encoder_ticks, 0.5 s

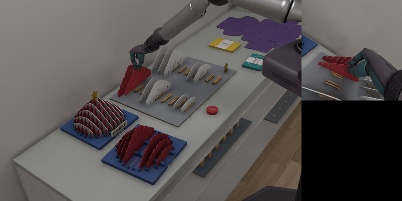R joints -35 79 -10 53 -22 3 37, 716 374 137, 15 6 -99, 92 36 17, 0, tips 15 38 125, 24 51 126, 6 52 126, -10 41 60, -22 40 55. Torso joints 868. Base. Camera -657 1034 997, 73 -38 -57, -51 -86 -7
1654,2941,1937,2653,1796,2083,2466,0,15,38,125,24,51,126,6,52,126,-10,41,60,-22,40,55,868,0,0,2048

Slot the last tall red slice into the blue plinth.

1675,2922,1985,2666,1521,2098,2698,0,15,44,123,23,47,125,6,49,125,-10,42,60,-21,40,55,867,0,0,2048
